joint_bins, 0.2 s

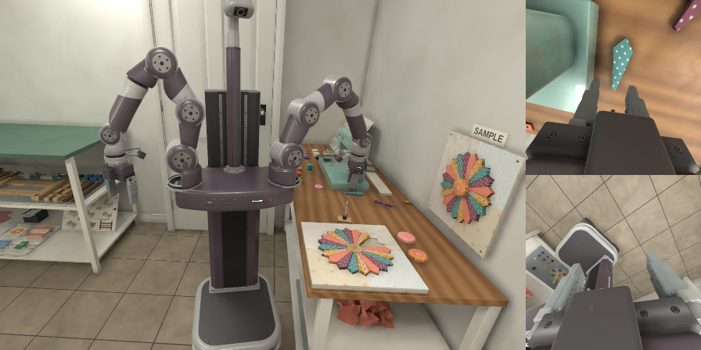R joints 81 -14 28 134 0 32 -48, 92 -392 128, 1 0 -100, -56 -83 0, 94. L joints 109 22 25 100 -14 30 -18, -95 550 64, -14 2 -99, 97 -19 -14, 40. Torso joints 620. Base. Camera 1006 -48 576, -91 14 -38, 14 99 3

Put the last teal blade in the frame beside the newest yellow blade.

128 128 128 128 128 128 128 255 141 125 128 136 164 115 84 109 128 128 128 128
